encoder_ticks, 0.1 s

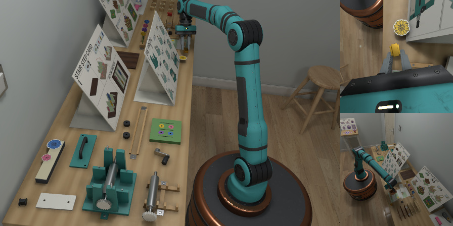R joints 85 25 81 6 98 13, 152 -737 847, 6 42 -91, 99 -13 0, 22. Camera 801 752 1783, -28 -69 -66, -95 30 9
3010,2329,2972,2112,3167,2191,22

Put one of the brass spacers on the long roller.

3007,2249,3039,2092,3109,2161,0
